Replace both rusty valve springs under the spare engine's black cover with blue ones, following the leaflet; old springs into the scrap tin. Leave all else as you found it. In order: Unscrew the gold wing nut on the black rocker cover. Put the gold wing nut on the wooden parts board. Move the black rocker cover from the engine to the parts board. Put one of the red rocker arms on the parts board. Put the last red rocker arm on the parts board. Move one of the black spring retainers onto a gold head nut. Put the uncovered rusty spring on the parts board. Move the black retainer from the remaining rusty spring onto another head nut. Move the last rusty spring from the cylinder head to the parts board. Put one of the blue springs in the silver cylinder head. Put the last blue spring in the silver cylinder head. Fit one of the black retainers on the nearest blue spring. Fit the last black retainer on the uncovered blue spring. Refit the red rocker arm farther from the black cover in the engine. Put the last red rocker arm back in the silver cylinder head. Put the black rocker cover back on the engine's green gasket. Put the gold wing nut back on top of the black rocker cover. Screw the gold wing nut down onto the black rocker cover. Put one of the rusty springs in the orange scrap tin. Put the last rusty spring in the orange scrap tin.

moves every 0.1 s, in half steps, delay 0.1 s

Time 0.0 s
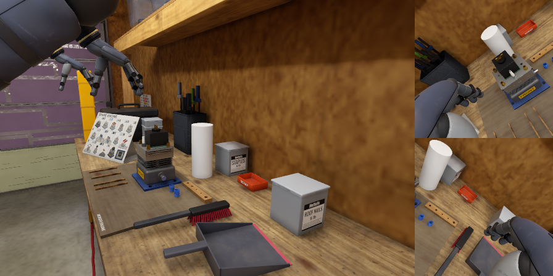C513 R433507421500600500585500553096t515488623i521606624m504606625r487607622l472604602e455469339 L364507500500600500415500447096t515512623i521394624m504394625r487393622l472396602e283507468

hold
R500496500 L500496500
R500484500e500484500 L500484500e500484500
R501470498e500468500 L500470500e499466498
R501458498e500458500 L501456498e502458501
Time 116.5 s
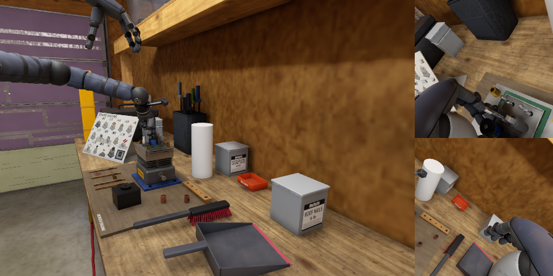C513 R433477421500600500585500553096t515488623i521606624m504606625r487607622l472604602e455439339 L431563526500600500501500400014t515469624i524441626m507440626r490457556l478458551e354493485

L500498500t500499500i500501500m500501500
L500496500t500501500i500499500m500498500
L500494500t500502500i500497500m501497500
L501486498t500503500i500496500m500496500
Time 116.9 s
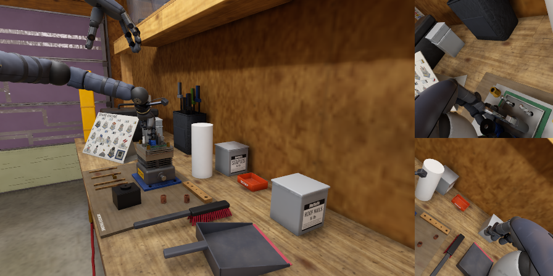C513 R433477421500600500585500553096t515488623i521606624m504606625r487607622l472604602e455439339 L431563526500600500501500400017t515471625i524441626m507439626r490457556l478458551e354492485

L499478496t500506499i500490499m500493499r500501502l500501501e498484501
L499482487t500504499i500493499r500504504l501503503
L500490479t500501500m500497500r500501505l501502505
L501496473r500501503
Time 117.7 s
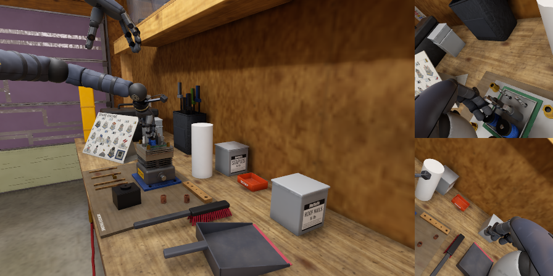C513 R433477421500600500585500553096t515488623i521606624m504606625r487607622l472604602e455439339 L431559520500600500501500400029t515475624i524431625m507431626r490459562l478461556e353490485

L498518499r500500502
L498522499r500500502l501500502
L498528499r500500502
Lm499499501
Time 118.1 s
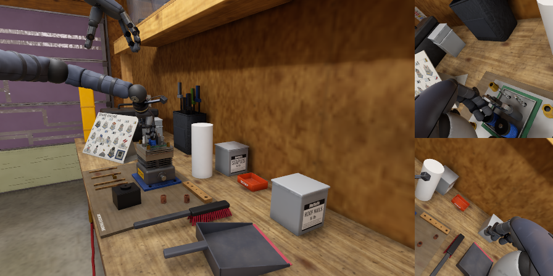C513 R433477420500600500585500553096t515488623i521606624m504606625r487607622l472604602e455438339 L431560520501600501501501400028t515475624i524432625m507432625r490459564l478461558e353491485

L499524498
L499508498i500499501
L498494501
L499492520m500499501
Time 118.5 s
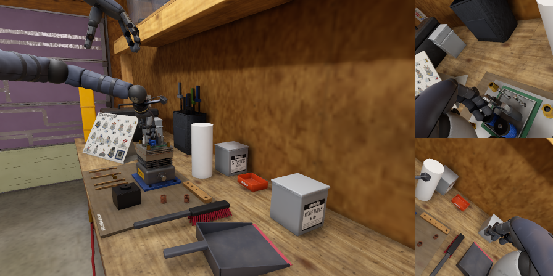C513 R433477420500600500585500553096t515488623i521606624m504606625r487607622l472604602e455439339 L431560520501600501501501400029t515475624i524431625m506432625r490459566l479461559e353491485

L498496537
L499506525m501500500
L500512508
L500514500m500501499
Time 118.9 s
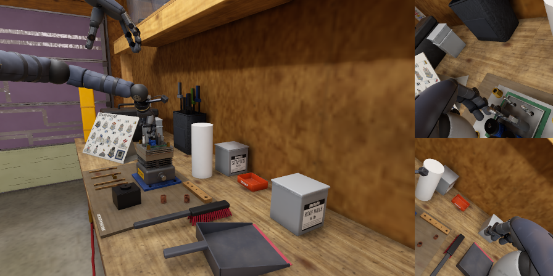C513 R433477421500600500585500553096t515488623i521606624m504606625r487607622l472604602e455439339 L431561525500600500501500400029t515475624i524431626m506431626r490459566l479461559e354492485

L501514498e506498500
L501510498
hold
L500500500t501499500
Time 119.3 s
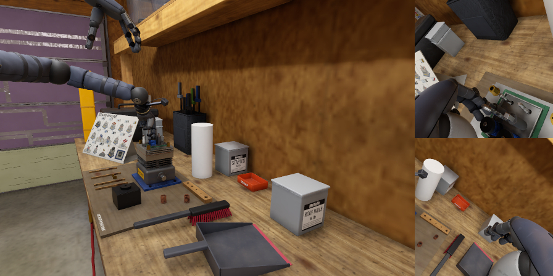C513 R433477421500600500585500553096t515488623i521606624m504606625r487607622l472604602e455439339 L431563525500600500501500400029t514475624i524431626m506432625r490459566l479461559e354491485

hold
Lt501495500i500505500m500504500
Lt500495500i500506500
Lt500495500i500506500m500504500
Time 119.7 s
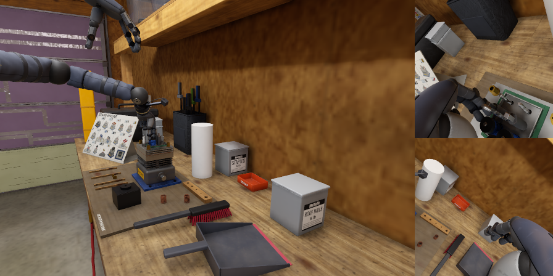C513 R433477421500600500585500553096t515488623i521606624m504606625r487607622l472604602e455439339 L431563525500600500501500400024t515473624i524434626m506434625r490459566l479461559e354491485

Lt500495500i500506500m500505500
Lt500496500i500506500m500499500
Lt500500499i500502500m500501500
Lt501494498i499504498m500503499
Lt501489497i498506497m500506498r500500497l500500497
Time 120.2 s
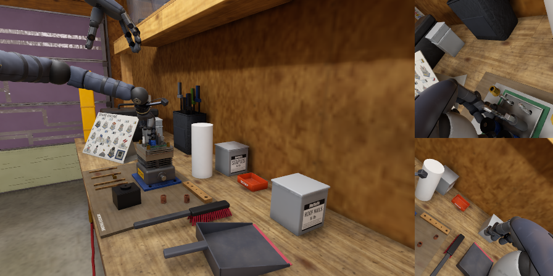C513 R433477421500600500585500553096t515488623i521606624m504606625r487607622l472604602e455439339 L431563525500600500501500400017t515469624i524438626m506436625r490459566l479461559e354491485

Lt501491498m500505498
L501496498t501490497i499507498r500500497l501500497
L501492498r500500497l501499497
L500490500t501490497m500505498
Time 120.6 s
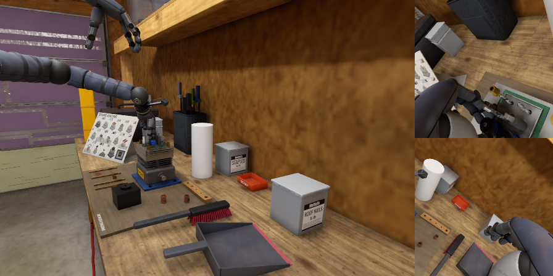C513 R433477421500600500585500553096t515488623i521606624m504606625r487607622l472604602e455439339 L431563525500600500501500400015t515467624i524439626m506437625r490459562l479461556e354491485

L500488500t501489497i498508498m500506498r500500497l500500498
Lt501487496i498508497m500507497r500499497l500500498
Lt501485495i498508497l500500498
Lr500499498l500499498
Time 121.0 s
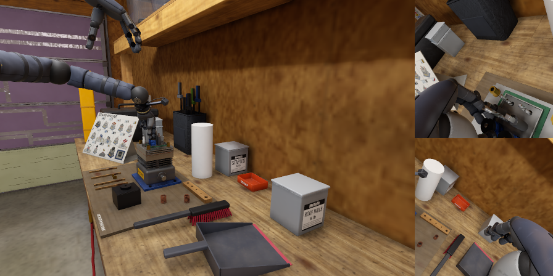C513 R433477421500600500585500553096t515488623i521606624m504606625r487607622l472604602e455439339 L431563525500600499501499400014t515468624i524439626m506437625r490459558l479460553e354491485

Lr499499498
Lt501489497i499506498m500505498r500499499
Lt500496499i500502499m500502499r500500501
L499490498t500501500i500499500m500499500l500501501
L499490498t500502500i500498500m500498500
L499494496t500503500i500496500m500496500
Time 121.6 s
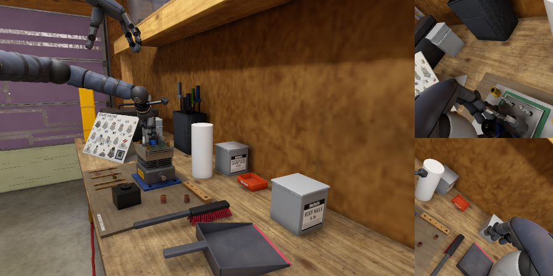C513 R433477421500600500585500553096t515488623i521606624m504606625r487607622l472604602e455439339 L431561526500600500501500400016t515469624i524439625m507437625r490458558l479460552e354491485

L499488498t500506500i500493500m500495500r500501501l501500502
L500478500499502502500m500497500r500501504
L499474498501508504500r500501504l500500504
L496472493503514505500r500501504
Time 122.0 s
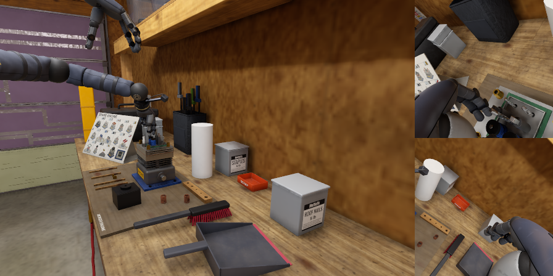C513 R433477421500600500585500553096t515488623i521606624m504606625r487607622l472604602e455439339 L431558525500600500501500400026t515474624i524433625m507432625r490459560l479460554e353490485

L492476492505514505500r500500504l500500503
L492484492503512505500r500500502
L495492495501508502500r500500502l500500502
hold
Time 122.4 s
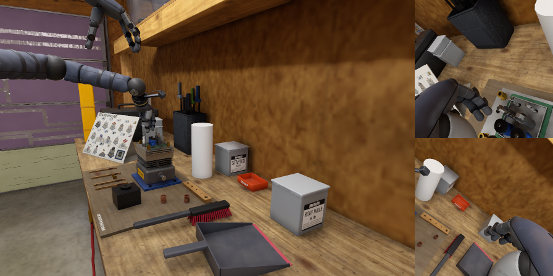C513 R433477421500600500585500553096t515488623i521606624m504606625r487607622l472604602e455439339 L429553524496600503491502400028t515475624i524432625m507432625r490460565l479460558e350488486

hold
Ll501500501
hold
Lt500504501i499495501m499503498
